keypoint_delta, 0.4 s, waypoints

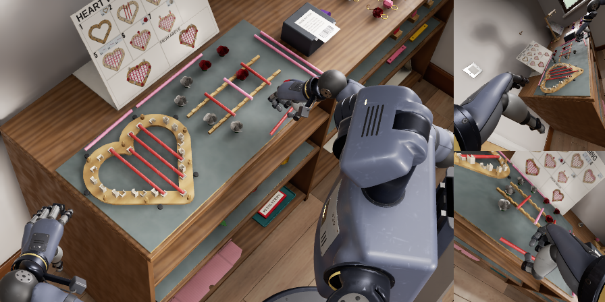R 247 1586 1194, 0 100 0, -82 0 58, 7, tips 18 31 107, 18 63 107, 6 44 74, -10 40 66, -21 39 59. L -271 1373 685, 8 91 40, -8 40 -91, 96, tips 15 12 123, 21 -106 124, 4 -106 125, -13 -107 122, -28 -104 102. Camera 1621, 5 83 56, 100 -5 0

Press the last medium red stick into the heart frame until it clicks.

R501520502503499498496499503t500500499i500500500m500500500r500500500l500499500 L500500501
